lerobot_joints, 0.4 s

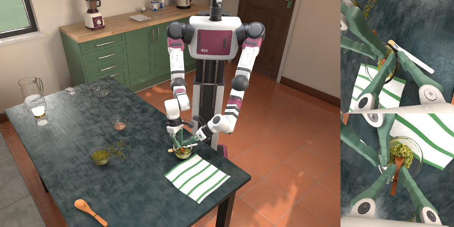R joints 31 -4 74 9 -96 129, 506 -153 67, 10 18 -98, 89 -46 0, 8. L joints 46 -9 13 -122 55 -128, 475 -116 49, 0 -75 -67, -93 25 -28, 3. Torso joints 810. Camera 1538 -83 963, -82 -9 -57, -10 99 -1
{"right_j1.pos": 30.9, "right_j2.pos": -3.5, "right_j3.pos": 74.3, "right_j4.pos": 8.5, "right_j5.pos": -96.0, "right_j6.pos": 129.4, "right_grip.pos": 8, "left_j1.pos": 45.7, "left_j2.pos": -8.9, "left_j3.pos": 13.1, "left_j4.pos": -122.4, "left_j5.pos": 54.6, "left_j6.pos": -128.5, "left_grip.pos": 3, "t1.pos": 809.8}

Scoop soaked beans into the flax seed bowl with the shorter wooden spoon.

{"right_j1.pos": 27.1, "right_j2.pos": -0.6, "right_j3.pos": 80.2, "right_j4.pos": 17.6, "right_j5.pos": -93.5, "right_j6.pos": 128.6, "right_grip.pos": 5, "left_j1.pos": 45.3, "left_j2.pos": -9.0, "left_j3.pos": 14.0, "left_j4.pos": -122.8, "left_j5.pos": 54.9, "left_j6.pos": -128.1, "left_grip.pos": 0, "t1.pos": 809.9}
